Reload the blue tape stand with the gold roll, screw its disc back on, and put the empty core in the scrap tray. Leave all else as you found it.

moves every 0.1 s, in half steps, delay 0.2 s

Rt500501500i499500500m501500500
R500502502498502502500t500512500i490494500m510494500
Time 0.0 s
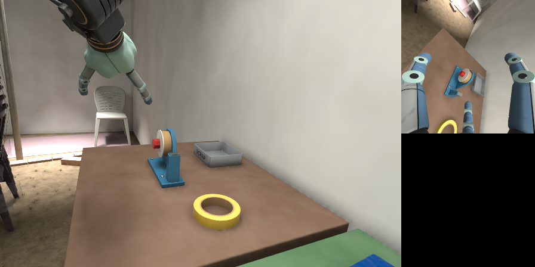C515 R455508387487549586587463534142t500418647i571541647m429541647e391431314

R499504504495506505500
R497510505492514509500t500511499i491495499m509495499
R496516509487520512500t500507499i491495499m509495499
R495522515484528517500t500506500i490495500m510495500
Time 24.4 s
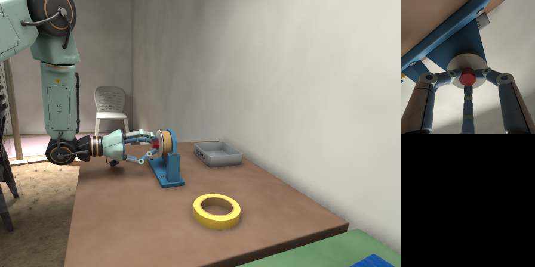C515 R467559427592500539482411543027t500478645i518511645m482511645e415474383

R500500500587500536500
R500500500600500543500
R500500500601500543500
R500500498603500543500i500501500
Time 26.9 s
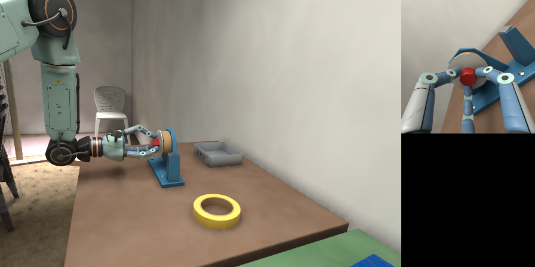C515 R467559427592500539508598483031t500476647i521512647m480512647e415474383

R500500500474500489500t500513494i484490491m517491490
R500500500444502476500t500516492i480487488m521489487
R498500500415502465500t500516492i480487488m522489488
R498500500402500460500t500518491i477486486m524488486
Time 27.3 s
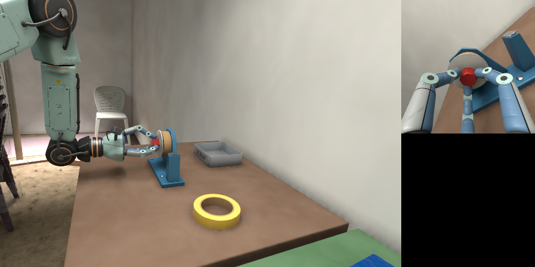C515 R467559427592499539513595470027t500478646i519511646m481510646e415474383

R498500498399500457500t500520490i475484484m526487484
R498500498397500457500i473483483m527487483
R498500500400500457500i474483483m528487483
R498500500399498457500
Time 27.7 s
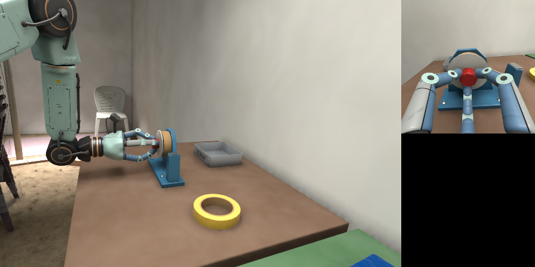C515 R467559427592500539534546418026t500479645i518511646m481509645e415474383

R498500500400500459500
R498498500400500459500
R498498500400500457500
R496500499399500457500
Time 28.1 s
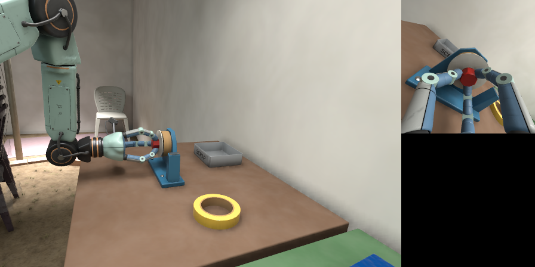C515 R467559427592500539537466413025t500479645i518511646m482509645e415474383

R496500499400500457500
R496500499399498457500m528488483
R494500499400500459500
R494500499398500459500
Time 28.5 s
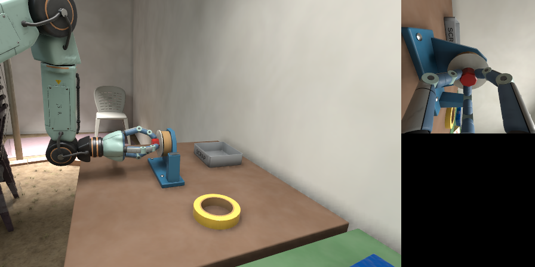C515 R467559427592500539515408464025t500479645i518511646m482509645e415474383

R494500501406500461500
R494500501442500476500
R494500501477500491500
hold
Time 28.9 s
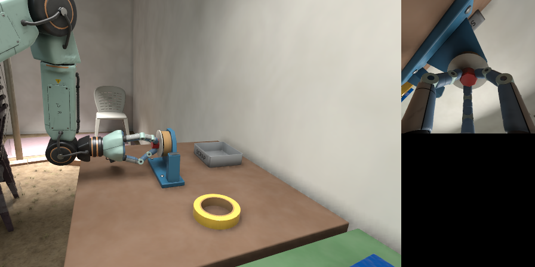C515 R467559427592500539485408536026t500479645i518511646m482509646e415474382

Ri474483482m529489483
Rt500516492i480486487m522491488
R494502501506500501500t500505498i493495497m508497497
R496502501509500504500t500499500i501501500m499500500
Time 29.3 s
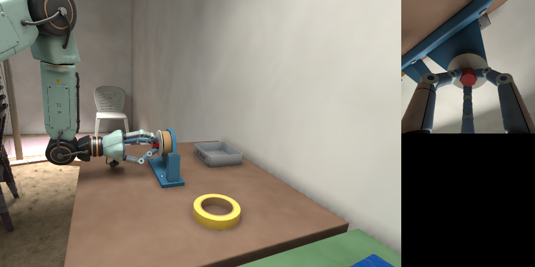C515 R467559427592500539481413545026t500479645i518511646m482509646e415473382

R498500502517498507500t500497500i502502500m497501500
R498500502528498512500t500496500i504502500m497502500
R500500500558500524500
R500500500586500538500
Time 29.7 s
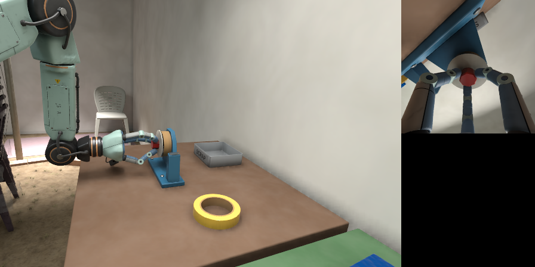C515 R467559427592500539484408537031t500476646i520512646m479511646e415474382

R500500500600500543500t500499500i502501500m498501500
R500500500601500543500t500498500m498502500
R500502500601500543500i502501500
R500500500601500543500
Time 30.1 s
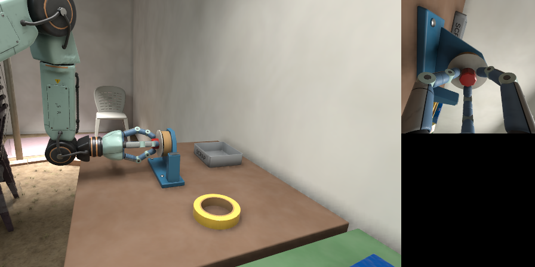C515 R466559427592500539511404474037t500474646i523513646m477512646e415474382

R500500500601500543500
R500500500601500543500t500499500
R500500500601500543500
R500500500601500543500
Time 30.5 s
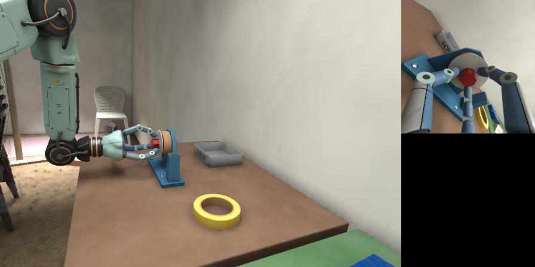C515 R467559427592500539536457417040t500472646i525514646m476514646e415474383

R500500500601500543500
R500500500600500543500
R500500500600502543500
R500500500601502543500
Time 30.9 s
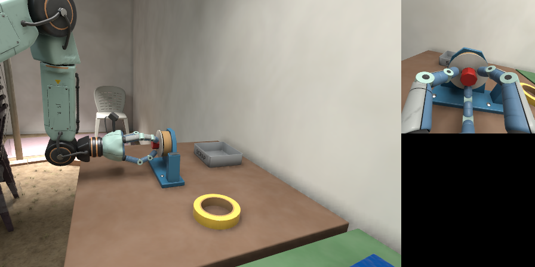C515 R467559427592500539537538415041t500471646i525514646m476514646e415474383

R500500500603500543500
R502500500594500539500
R502500500558500524500
R500500500
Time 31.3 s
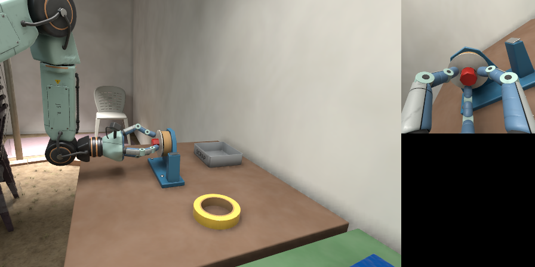C515 R467559427592500539514594468041t500471646i525514646m476514646e415474383

hold
hold
R500500500496500499500t500509500i492495500m504498500
R500500500494500499500
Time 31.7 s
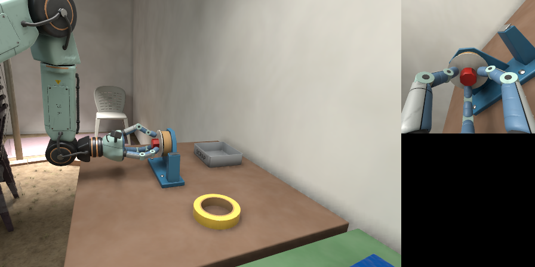C515 R467559427592499539507599485041t500471646i525514646m476514646e415474383

R500500498493500496500t500504500i496498500
R500500498489500496500t500498500i501500500m504498500
R500502500483500493500i501500500m504498500
R500500500474500489500m504498500
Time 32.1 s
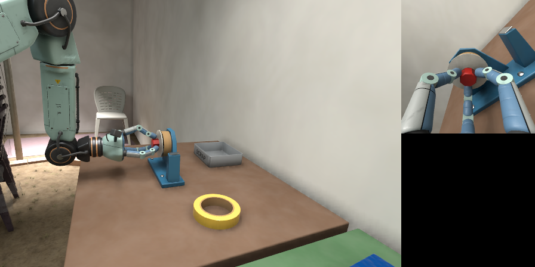C515 R467559427592500539509598480031t500477647i520512647m479512646e415474383

R500500500446500477500t500509497i489494495m509495495
R500500500415500465500t500515494i482490491m516492491
R500500500400500457500t500516493i480489489m519491489
R498500498400500457500t500516493i478487488m521490488
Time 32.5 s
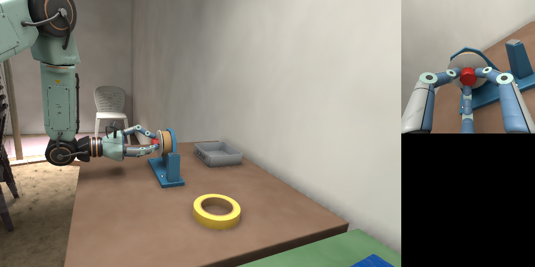C515 R467559427592500539521584451028t500478646i519511646m481509646e415474383

R498500498400500457500t500517492i476485485m524489486
R498500498399500457500t500519490i474484483m526488484
R498500500400500457500t500520490i473483482m528488483
R498500500400500457500m528489483
